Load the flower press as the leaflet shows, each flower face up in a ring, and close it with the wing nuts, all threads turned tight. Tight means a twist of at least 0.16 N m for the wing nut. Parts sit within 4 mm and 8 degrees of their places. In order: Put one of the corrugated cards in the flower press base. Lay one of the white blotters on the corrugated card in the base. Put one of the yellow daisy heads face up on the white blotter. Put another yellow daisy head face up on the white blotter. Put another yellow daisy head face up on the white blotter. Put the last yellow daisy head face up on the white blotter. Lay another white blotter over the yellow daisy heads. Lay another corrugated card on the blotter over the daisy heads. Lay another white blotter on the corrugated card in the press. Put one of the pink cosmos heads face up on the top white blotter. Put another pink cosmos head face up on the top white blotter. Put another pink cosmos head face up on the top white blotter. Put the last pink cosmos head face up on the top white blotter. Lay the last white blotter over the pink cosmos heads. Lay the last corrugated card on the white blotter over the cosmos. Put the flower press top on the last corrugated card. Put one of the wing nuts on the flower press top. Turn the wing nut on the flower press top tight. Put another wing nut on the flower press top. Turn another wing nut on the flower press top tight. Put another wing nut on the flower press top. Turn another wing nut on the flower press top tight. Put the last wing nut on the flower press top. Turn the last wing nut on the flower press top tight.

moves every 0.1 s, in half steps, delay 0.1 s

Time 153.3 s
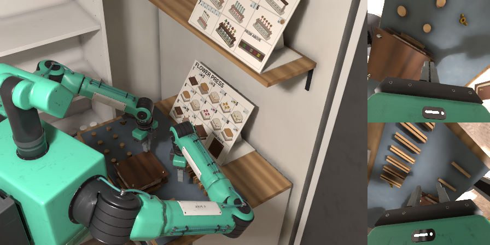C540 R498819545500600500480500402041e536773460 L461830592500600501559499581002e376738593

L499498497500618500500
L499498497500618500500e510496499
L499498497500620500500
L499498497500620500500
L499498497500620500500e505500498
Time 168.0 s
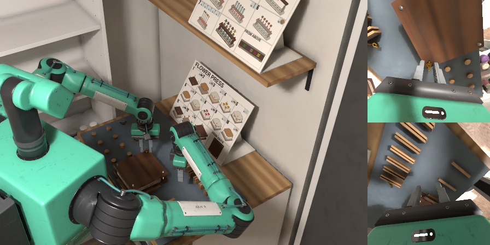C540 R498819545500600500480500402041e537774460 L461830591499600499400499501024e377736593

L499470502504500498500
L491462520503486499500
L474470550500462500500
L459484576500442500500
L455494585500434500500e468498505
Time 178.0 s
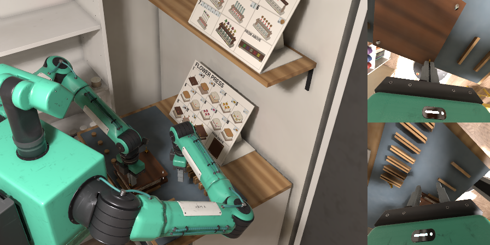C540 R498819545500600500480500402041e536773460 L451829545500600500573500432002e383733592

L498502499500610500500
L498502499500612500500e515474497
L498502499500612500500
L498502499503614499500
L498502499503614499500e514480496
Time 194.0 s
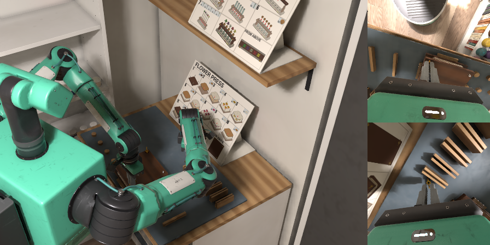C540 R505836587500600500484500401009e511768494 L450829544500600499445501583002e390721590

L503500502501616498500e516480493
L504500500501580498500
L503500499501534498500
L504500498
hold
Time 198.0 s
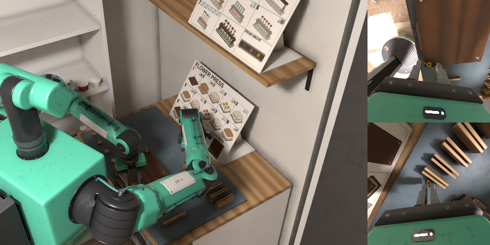C540 R505836587500600500484500401009e511769494 L451830545500600500593500536039e374751591

hold
L499500497500500500500
L499500497500500500461
hold
hold
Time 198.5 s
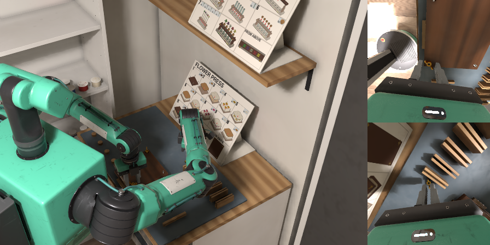C540 R505836587500600500484500401009e511769494 L451830545500600500590500544023e373753590

L499498497
hold
L499498497500532500500e505486503
L499498497500580500500
L499498497500610500500e512468507
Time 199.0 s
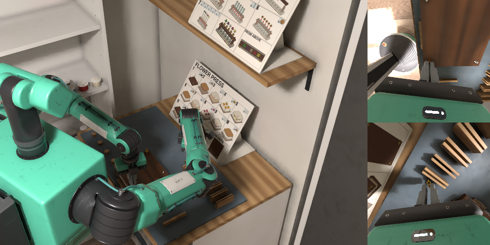C540 R505836587500600500484500401009e511769494 L451830545500600500596500528002e374752591

L498498496500618500500
L498498496502620501500e516468504
L497498498502620501500
L497498498502620501500e517468503
L497498498502620501500
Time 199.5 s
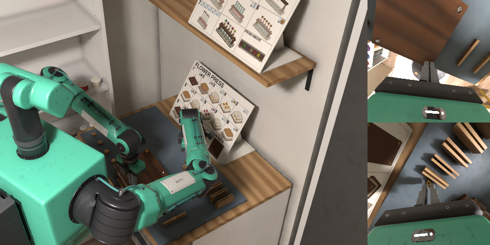C540 R505836587500600500484500401009e511769494 L451830545501600500568499426002e377744592

L497498498502620501500e518470501
L496498500502620501500
L496498500502620501500e516470500
L495498502502618501500e516466500
L495498502502618501500
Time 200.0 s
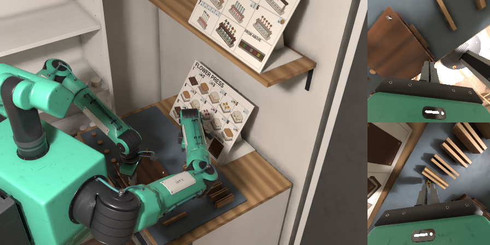C540 R505836587500600500484500401009e511769494 L451830545500600500473500404002e382736592

L497498501501620498500e515474497
L497498501501620498500
L496498502502620501500e515472497
L496498502502620501500
L498498503503618499500e516474495
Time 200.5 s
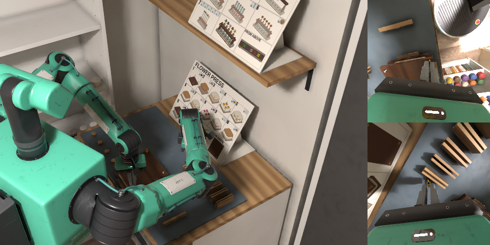C540 R505836587500600500484500401009e511769494 L451830544500600499400500494002e386729591

L499498502503618499500
L499500502503620499500
L499500502503620499500e517474494
L501500503502620501500
L501500503502620501500
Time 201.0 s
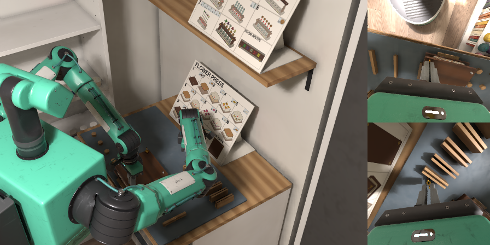C540 R505836587500600500484500401009e511769494 L450830545500600500451500587002e390722590

L502500501501620498500e516482493
L502500501501588498500
L500500500501540498500
hold
hold
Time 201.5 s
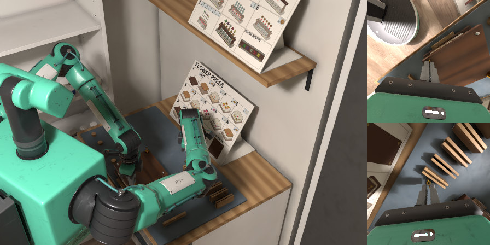C540 R505836587500600500484500401009e511769494 L450830545500600500522500597002e393717589

L501500498500500500537
hold
L501498498
hold
L499498497501490498500
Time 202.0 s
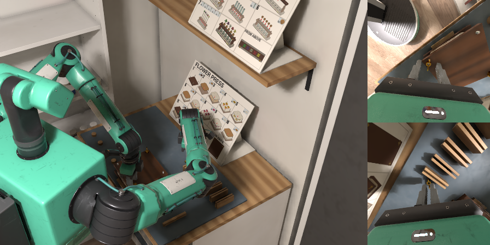C540 R505836587500600500484500401009e511769494 L451830545500600500523500597039e393717589

L499498497501454498500
L498498499500418500500
L498498499500402500500e491520504
L499500497500400500500
L499498497500400500500e491516504
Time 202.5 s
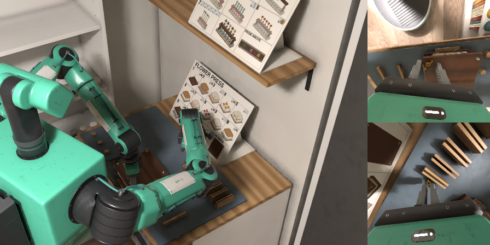C540 R505836587500600500484500401009e511769494 L451830545500600500463500593039e391720590

L501498498500400500500
L501498498500402500500
L499500497500402500500
L499500497500400500500e488518505
L499498497500400500500
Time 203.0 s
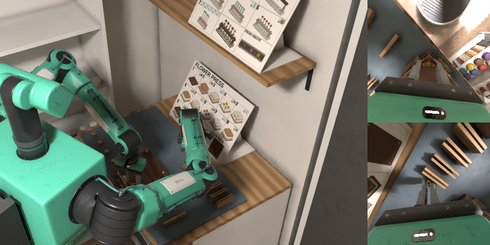C540 R505836587500600500484500401009e511769494 L451830545500600500403500525039e387726591

L499498497500402500500
L499498497500410500500
L499498497500446500500
hold
hold
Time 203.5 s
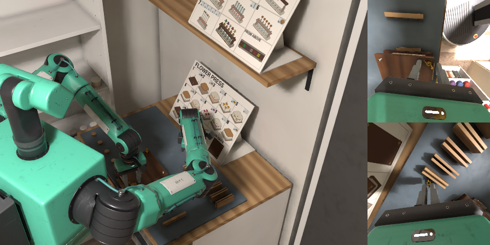C540 R505836587500600500484500401009e511769494 L451830545500600500410500456039e384731592

L501498498500500500461
hold
hold
hold
L498500496
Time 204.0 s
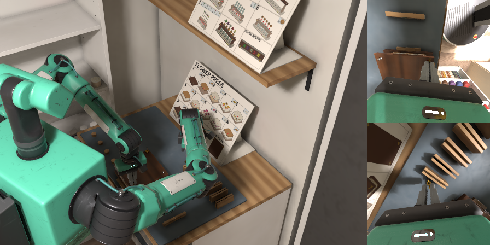C540 R505836587500600500484500401009e511769494 L451830545500600499410500456002e384731592

L498500496501526498500e508488498
L498500496500564500500
L498500496502588501500
L498500496502594501500
L498500496500588500500
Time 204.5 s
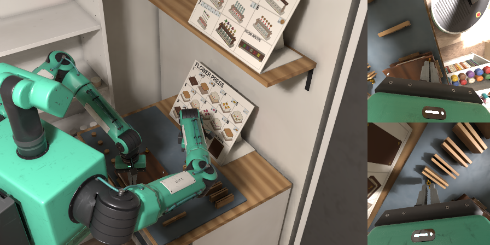C540 R505836587500600500484500401009e511769494 L451830545501600500400501502002e386727591

L495500497502576501500e513484498
L495500497502562501500
L495500497502548501500
L495500497500532500500
hold
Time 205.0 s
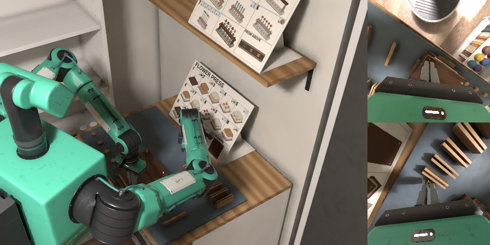C540 R505836587500600500484500401009e511768494 L451830545501600500418501557002e388724591

hold
L498498499500500500500
hold
hold
hold
hold
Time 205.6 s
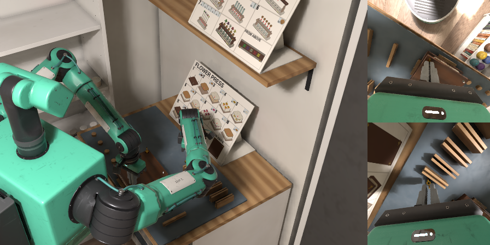C540 R505836587500600500484500401009e511768494 L451830545501600499419501558002e388724591

L499498497500500500500
hold
hold
hold
L498498499500500500528
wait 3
L498492499502502501500
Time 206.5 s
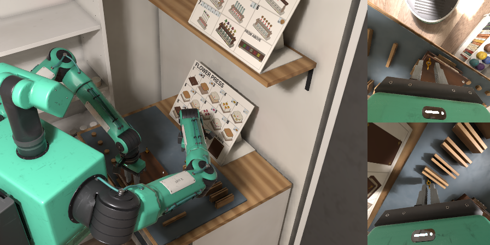C540 R505836587500600500484500401009e511768494 L451830545501600499419502558030e388724591

L496474502
L491460516502498501500
L482466552502486501500
L475480585500476500500
L471490601500470500500e429488515
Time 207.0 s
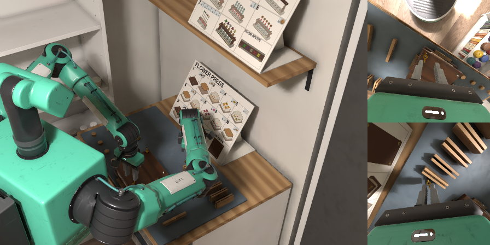C540 R505836587500600500484500401009e511768494 L449824551500600500417500555030e383719592

L471492601500470500500e437494510
L473492600500470500500e438496508
L473490600500470500500e449498505
L473490600502470501500
L472492599502470501500
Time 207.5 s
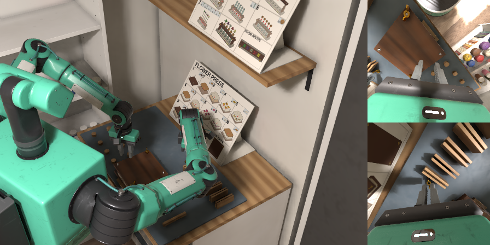C540 R505836587500600500484500401009e511769494 L442821579501600500405501530030e364717595

L472492599500472500500
L473490600500472500500
L473492597500470500500e479504500
L474490595502470501500e487502499
L477490586502474501500e496504500
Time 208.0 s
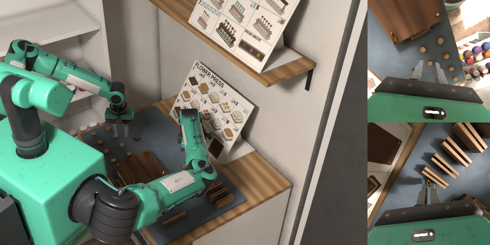C540 R505836587500600500484500401009e511768494 L434820606500600499400500502030e354718596

L481492570500478500500
L489494544
L495496518503494499500
L499496502
hold
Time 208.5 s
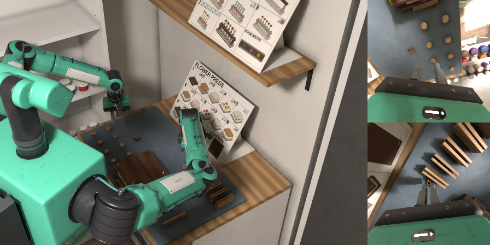C540 R505836587500600500484500401009e511769494 L429819622500600499401500487030e352719596

hold
hold
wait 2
L502498497
hold
L502496497
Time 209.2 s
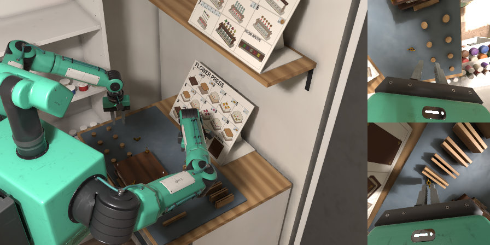C540 R505836587500600500484500401009e511769494 L430819623501600500401501486030e352719596

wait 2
L500498496
R500502496
R499506497
R499508497
R499508497
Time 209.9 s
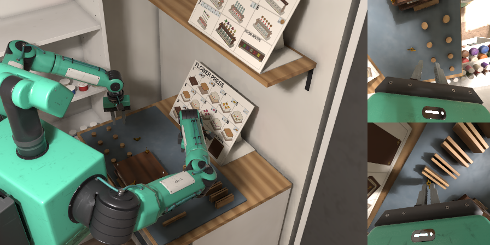C540 R505837587500600500484500401009e511769494 L430819622501600500401501486030e352719596

R500510496
R499510497
R499508497
R499508497
R500510496
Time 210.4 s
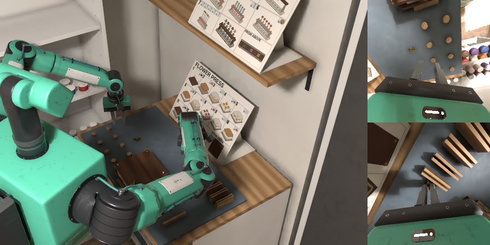C540 R505840587500600500484500401009e509770494 L430819622501600500401501486030e352719596

R499508497
R499508497
R499506497
hold
hold
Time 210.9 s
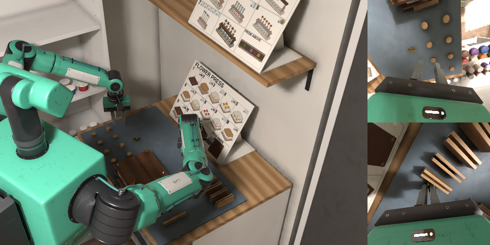C540 R505843588500600500484500401009e508771495 L430819622501600500401501486030e352719596

hold
hold
hold
R500498496
hold
hold
R500498496500500500491
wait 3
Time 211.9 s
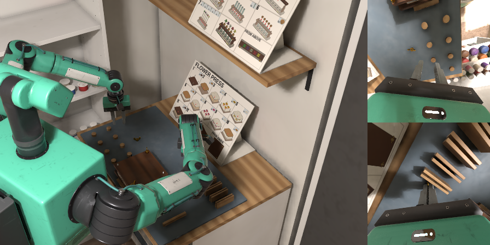C540 R505843587500600500484500401003e508771495 L430819622501600500401501486030e352719596

R499494497
R498474496
R491450495502496501500
R471428490502486501500
R448420487500476500500
R426430484500470500500
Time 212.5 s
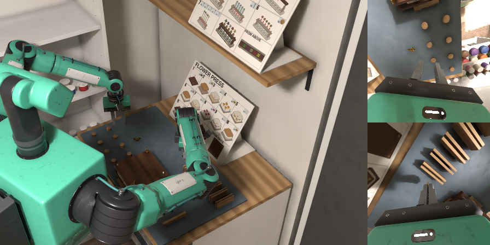C540 R502834587500600501489501401002e512769493 L430819622501600500401501486030e352719596

R412448478500466500500
R401470476497466501500e488496509
R396486476497468501500e478500515
R396496476499468502500e473508515
R395498475500468500500
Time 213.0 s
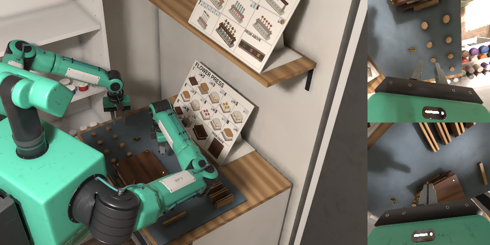C540 R475822581501600500522500402002e512768494 L430819622501600500401501486030e352719596

R395498475500468500500
R396498476500470500500
R396498476499470502500
R396498476499468502500
R405498476502472501500
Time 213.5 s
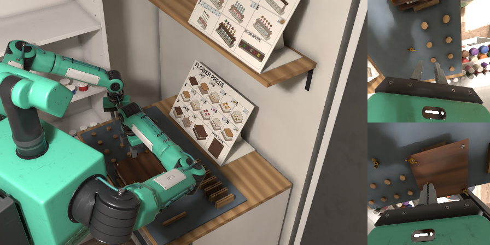C540 R447822575500600500549500413002e503771498 L430819622501600500401501486030e352719596

R418498479502476501500
R446498486500484500500
R474498492500492500500
R493498496
hold
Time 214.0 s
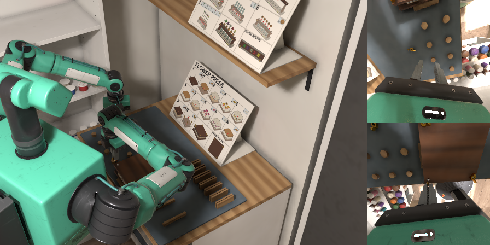C540 R432822572501600500562500422002e494772502 L430818622501600500401501486030e352719596

hold
hold
hold
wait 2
R504508498
R507518499
